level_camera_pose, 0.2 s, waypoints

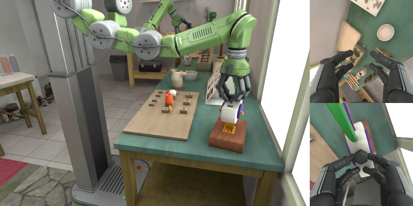R 268 308 695, 1 100 0, 71 -1 -71, 25, tips 18 -21 146, 18 20 146, -18 11 143, -18 -11 143. L 218 169 1544, 55 82 15, -79 57 -22, 40, tips 18 28 146, 18 -28 147, -18 -28 146, -18 28 146. Base. Camera 490, -2 41 91, 100 4 0
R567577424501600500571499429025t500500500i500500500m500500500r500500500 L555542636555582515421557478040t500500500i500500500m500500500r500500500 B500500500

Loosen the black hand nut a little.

R567577424501600500571499429009t500534482i500456474m500467480r500533480 Li500499500
